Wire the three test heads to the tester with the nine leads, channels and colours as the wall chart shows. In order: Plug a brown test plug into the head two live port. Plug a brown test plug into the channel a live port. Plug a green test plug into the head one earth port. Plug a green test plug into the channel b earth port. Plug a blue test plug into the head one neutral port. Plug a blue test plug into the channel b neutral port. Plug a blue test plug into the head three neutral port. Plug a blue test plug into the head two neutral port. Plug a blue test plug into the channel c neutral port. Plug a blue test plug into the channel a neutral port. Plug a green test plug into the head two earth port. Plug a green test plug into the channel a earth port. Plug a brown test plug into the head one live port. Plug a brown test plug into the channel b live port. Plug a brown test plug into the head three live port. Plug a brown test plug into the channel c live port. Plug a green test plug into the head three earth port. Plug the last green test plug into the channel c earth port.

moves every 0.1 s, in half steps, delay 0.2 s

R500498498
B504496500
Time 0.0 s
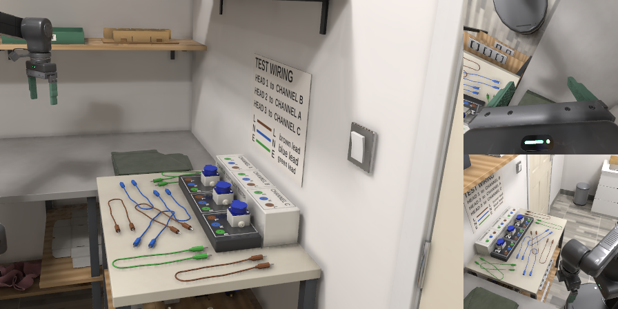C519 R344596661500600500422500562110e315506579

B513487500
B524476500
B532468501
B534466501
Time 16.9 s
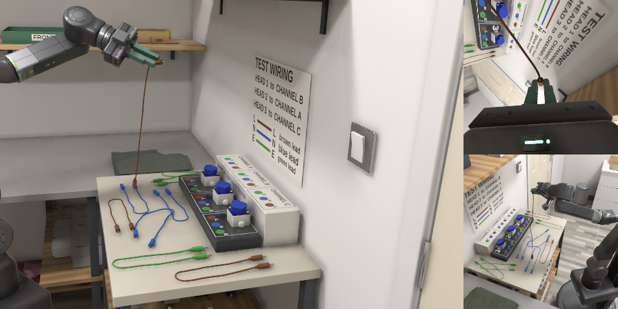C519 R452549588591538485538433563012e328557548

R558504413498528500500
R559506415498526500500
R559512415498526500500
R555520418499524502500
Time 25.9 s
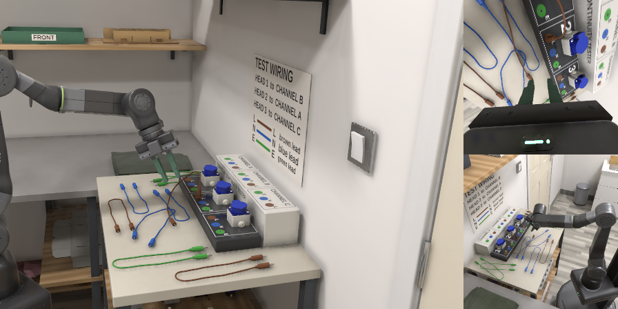C519 R461632583539591485592461509027e353558565

R500542492451478525500
R501534489467488517500
R503524487
R504514484
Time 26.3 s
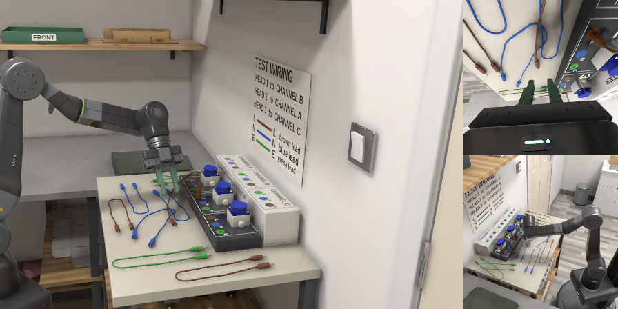C519 R461641579528582450591494542027e366562575

R503508487500500500500
R500504494
hold
hold
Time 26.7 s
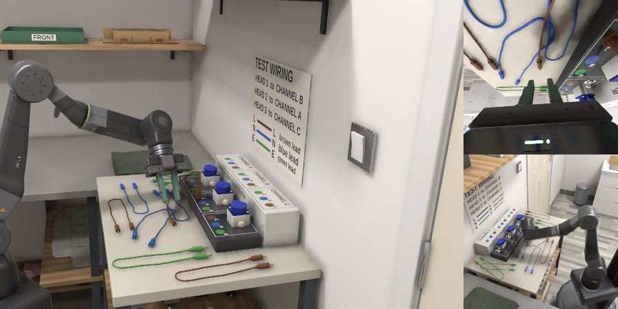C519 R462645576526580446590500544027e369563576

R499520494504500501500
R502542491507500502500
R502550491
R499546494504500501500
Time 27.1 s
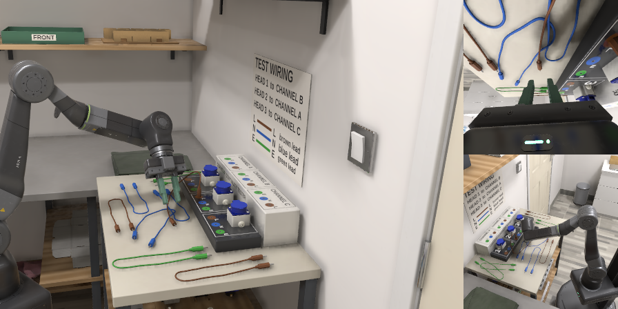C519 R462647575526580447590500544027e370563576

R497536497
R500522498502500500473
R498512499
hold
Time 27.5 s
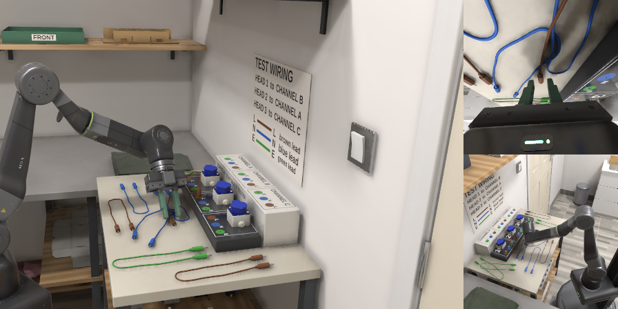C519 R463657574525582449590500544027e373565577

hold
hold
hold
hold
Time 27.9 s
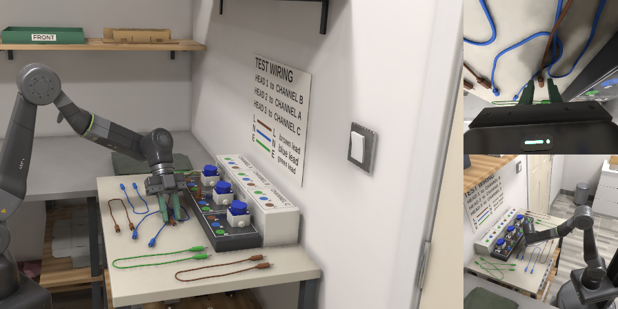C519 R463659574525582449590500544027e374565577

hold
hold
hold
R499478502
R500458508501502498500
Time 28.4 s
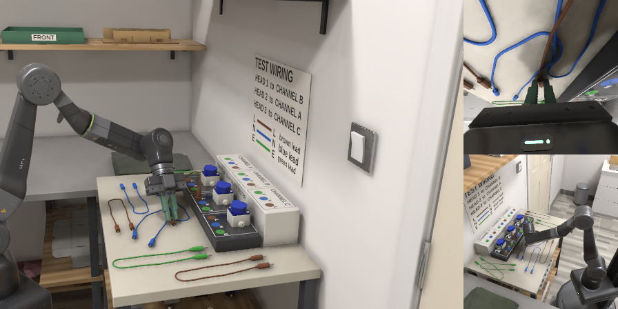C519 R463659574525582449590500544011e374565577

R507444521514508488500
R517438533528512479500
R531436548542520471500
R544438559552528468500
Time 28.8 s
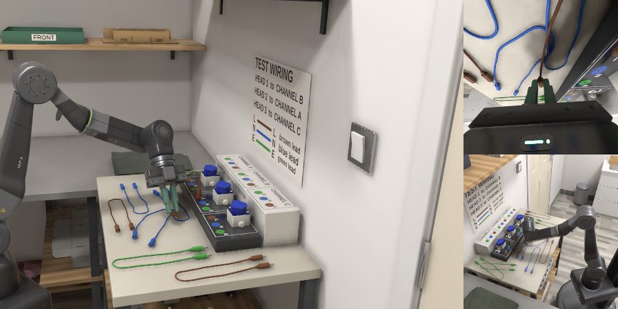C519 R463652576527583452591495541011e370563576

R552440567562534468500
R555440571568538468500
R558440572574540473500
R559444572575542479500
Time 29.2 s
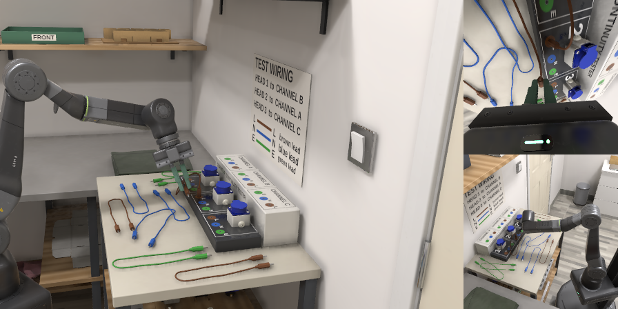C519 R473638589539589478592463514011e366561573

R560446574577542485500
R560446575577540487500
R562448575574538491500
R563454577571534496500
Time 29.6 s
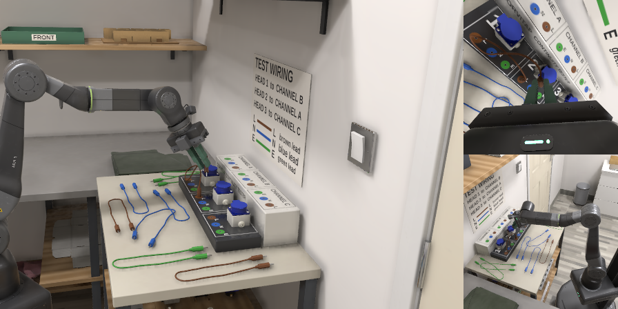C519 R486626605552584512581455462012e368562572

R564470574562528499500
R563490569552522501500
R550518551536516505500
R535536530520510507500
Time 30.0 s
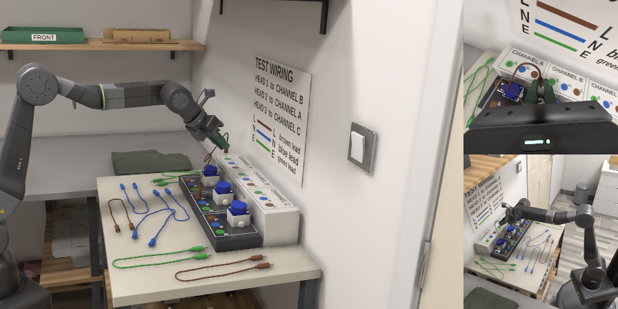C519 R500616621562569537565483426012e375565575

R516532514509504504500
R503522505
R498508500500500500500
hold
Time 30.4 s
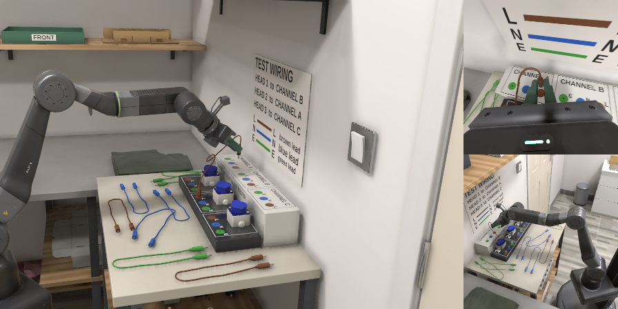C519 R509622629562564545558500419012e383569579

hold
hold
hold
hold
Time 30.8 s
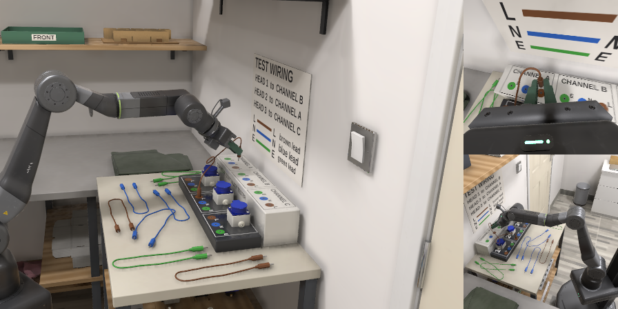C519 R509623629562564545558500419012e384569579

hold
R489514499
R483528496498500500500
R487524497
R494516500
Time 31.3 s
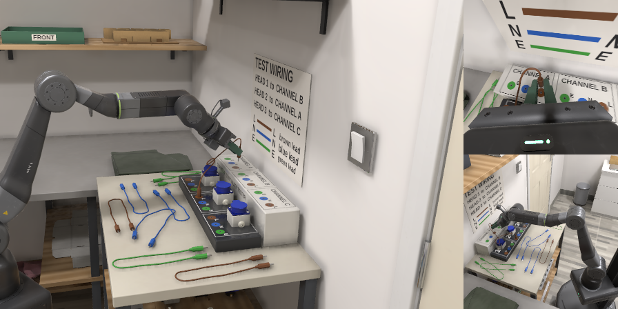C519 R508624629562565545558500419012e383569579

R498518500
R498516500
R498512499
R498510499
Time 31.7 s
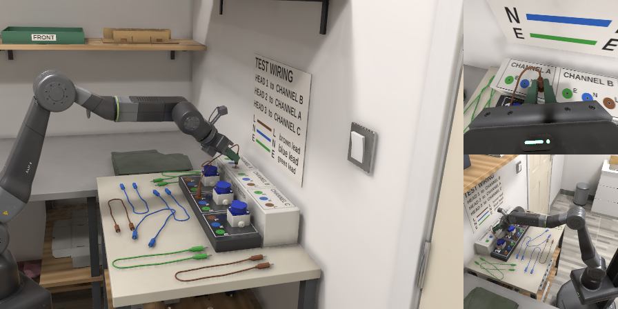C519 R507629629562565544558499419012e383569579

hold
hold
R498498500
R498484500
R502466501
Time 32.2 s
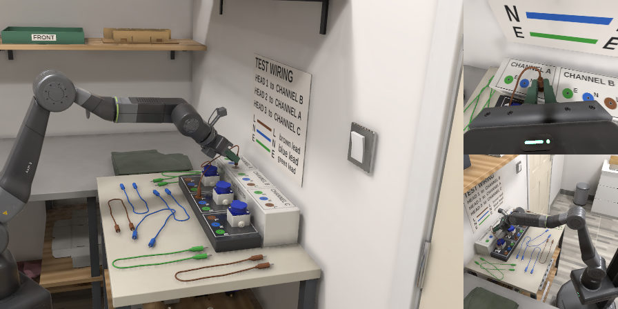C519 R507630629563564545558499419012e383569579

R505458505
R503474503
hold
hold
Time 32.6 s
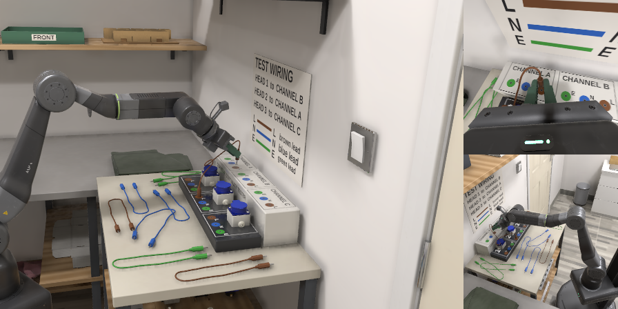C519 R508624629562565544558499419012e383569579

hold
R498496499
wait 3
R491510498506500492500
R486520495511500485500
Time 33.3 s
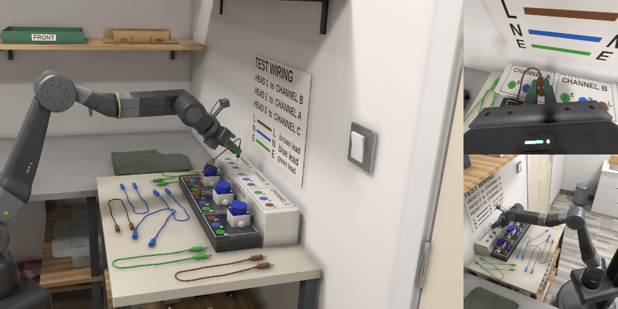C519 R508623629562565544558500419012e383569579

R488520493507500488500
R495516495503500495500
R498518499
R498516500
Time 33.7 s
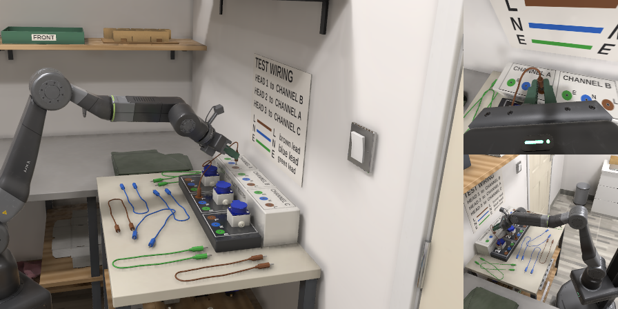C519 R506627629566558547558499419012e381568578

R496510501
hold
hold
hold
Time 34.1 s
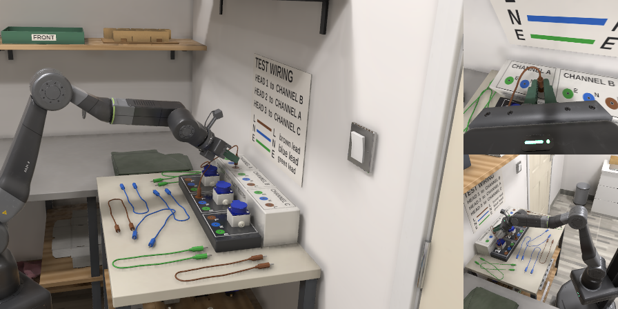C519 R506629629567557547558499419012e381568578

R498522500497500505500
R498536500
R498532500497500505500
hold
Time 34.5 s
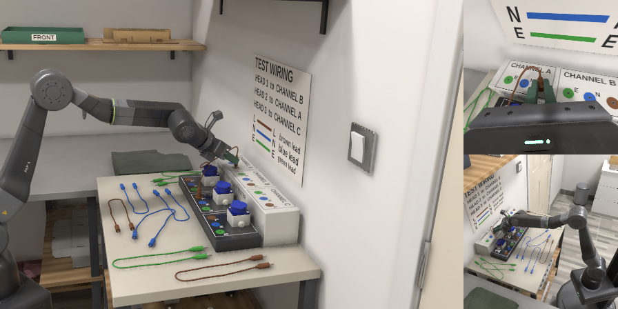C519 R507630629567557547558499419012e382568578

hold
R499510502
R499504502497500505512
R500502502
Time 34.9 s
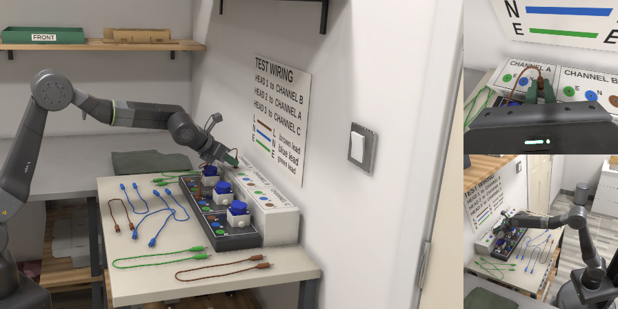C519 R506632628567558547558499418012e382569578

hold
hold
hold
hold
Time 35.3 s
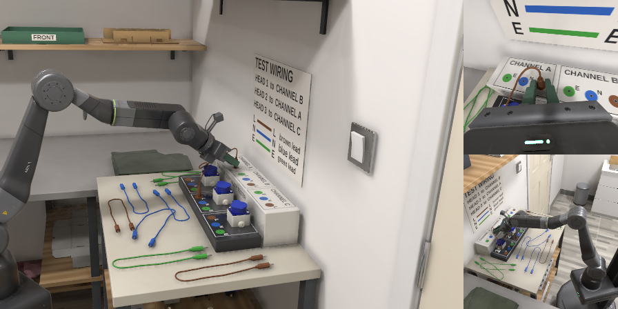C519 R506633629566559546558500418024e382569578

R493494498
R485486491
R475472484
R460456473497498497503
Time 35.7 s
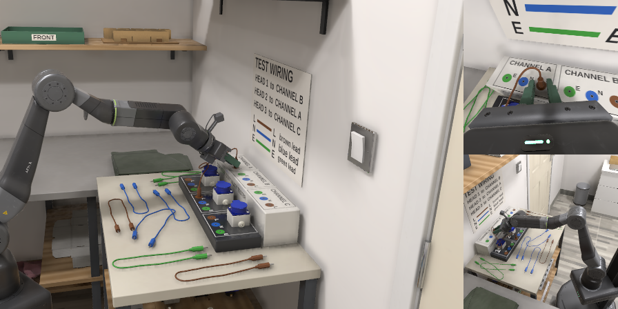C519 R506632629566560546558500418024e382569578

R450444465492494494500
R441434461480488486500
R437432462468480479500
R429430471456472474500
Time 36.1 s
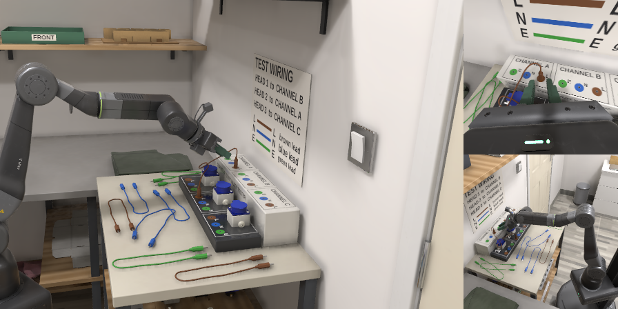C519 R497622622566559546560494421024e373564574

R424434486449464470500
R432454525443454469500
R445482561437448471500
R466508585435446473500
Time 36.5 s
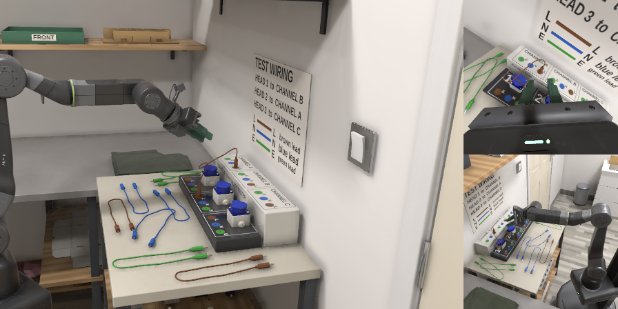C519 R482608618569560541571456445027e356558567

R482524591433446474500
R493532593432446474500
R496534590432444474500
R498536589432444474500
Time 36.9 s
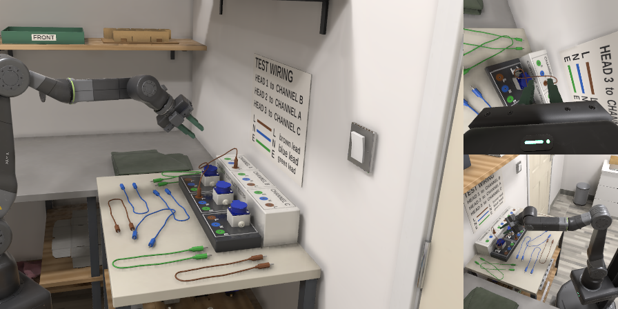C519 R476611636566566537569428506027e356559571

R502538590432446474500
R505542592433448474500
R511546590433448474500
R520550586436452475500
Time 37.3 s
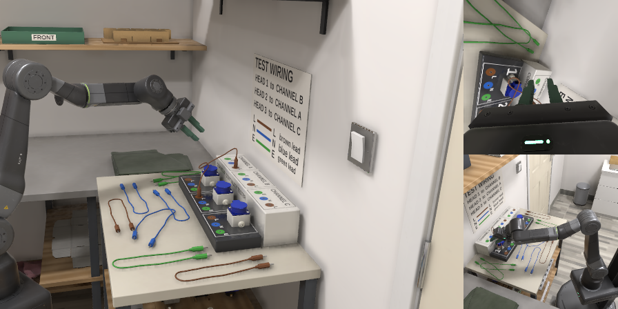C519 R476619656566570527540437567027e364563584

R528556579439458478500
R536562567446464483500
R540566552453472485500
R531562533465480490500
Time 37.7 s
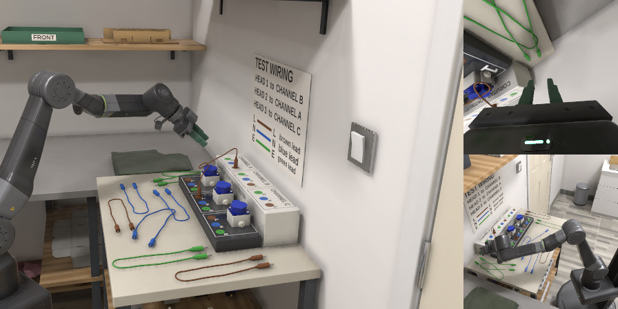C519 R481631675570570517503474597027e373573602

R520554515474488494500
R517532502485494498500
R516518500
R514508498
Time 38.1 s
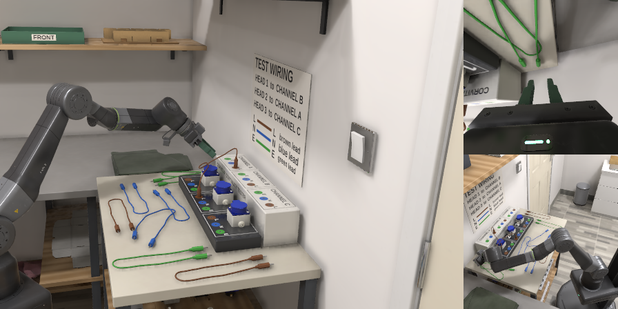C519 R488644681572569508488500599027e381584613

R508506500
R504500499
hold
hold
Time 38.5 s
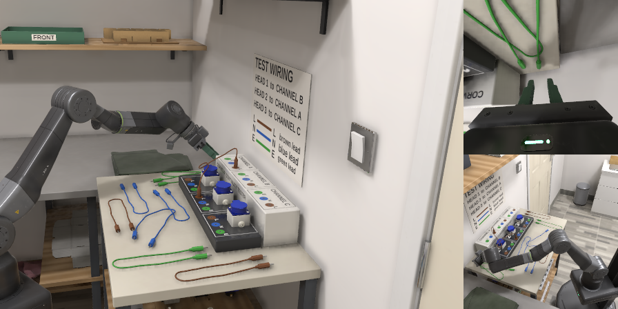C519 R491646681572569508488501599027e383586615

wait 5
R508518498500502502500
R518538498501506504500
R520548497499508504500
R512544499500506502500
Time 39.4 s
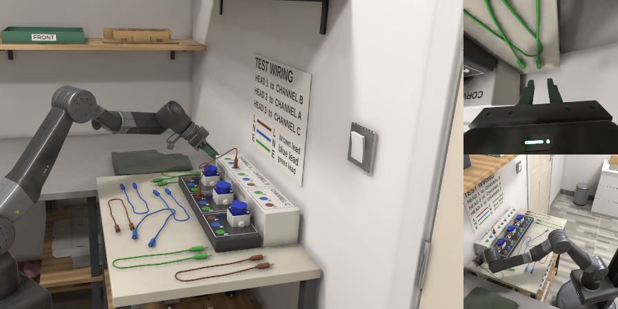C519 R492648681572569508489500599027e384587616

R506534499
R501522498500502500473
R500510498
hold
